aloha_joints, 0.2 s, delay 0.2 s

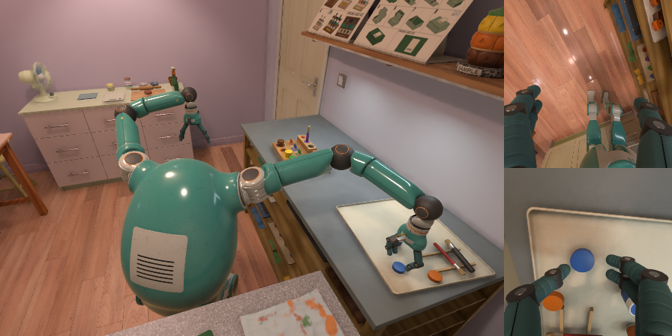R joints 127 89 101 74 71 83 15, 29 -756 47, 1 0 -100, 85 52 1, 50, tips 0 -34 145, 12 33 147, -12 33 147. L joints 127 68 -71 102 -71 101 -25, 494 164 149, 0 0 -100, 0 -100 0, 126, tips 0 75 145, 12 -74 147, -12 -74 147. Torso joints 360. Base. Camera -624 -375 796, 81 17 -56, 21 -98 1
[2.209, 1.191, -1.236, 1.776, -1.241, 1.756, -0.445, 1.00, 0.000, 0.075, 0.145, 0.012, -0.074, 0.147, -0.012, -0.074, 0.147, 2.211, 1.548, 1.763, 1.294, 1.235, 1.452, 0.263, 0.39, 0.000, -0.034, 0.145, 0.012, 0.033, 0.147, -0.012, 0.033, 0.147, 0.360, 0.000, 0.000, 0.000]

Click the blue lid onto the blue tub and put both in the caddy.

[2.210, 1.191, -1.236, 1.776, -1.241, 1.756, -0.444, 1.00, 0.000, 0.075, 0.145, 0.012, -0.074, 0.147, -0.012, -0.074, 0.147, 2.205, 1.582, 1.788, 1.260, 1.222, 1.436, 0.270, 0.35, 0.000, -0.030, 0.144, 0.012, 0.029, 0.146, -0.012, 0.030, 0.146, 0.360, 0.000, 0.000, 0.000]
